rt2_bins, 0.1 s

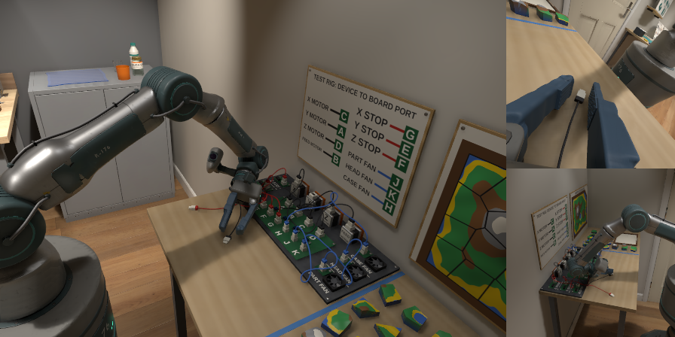R 438 220 39, -35 -84 -42, -94 33 14, 29. Base. Camera 431 -500 628, 9 87 -49, 100 -8 5

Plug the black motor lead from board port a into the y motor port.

0 128 127 126 128 128 128 190 128 128 128
